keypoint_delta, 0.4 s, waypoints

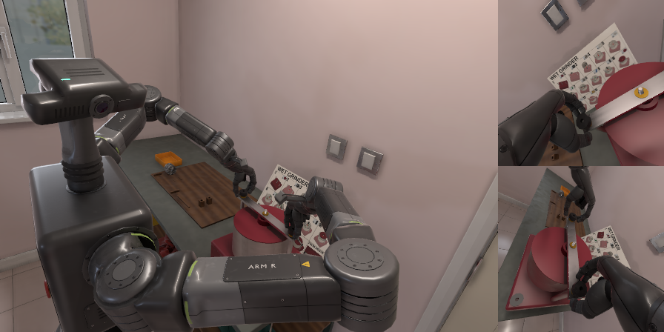R 178 525 680, -1 100 0, -16 0 99, 38, tips 15 20 124, 24 74 126, 6 73 125, -10 40 65, -21 39 58. L 22 523 882, -1 100 0, -75 0 -66, 38, tips 15 -20 124, 23 -73 125, 7 -73 125, -10 -40 65, -22 -39 59. Base. Camera 812, 4 43 90, 100 -8 0

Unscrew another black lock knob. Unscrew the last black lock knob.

R499499500469500505534500497t500500500m500501500r500500500l500500501 L499500500484500530520499470t500500500i500500500m500500500r500500501l500500501 B500500500
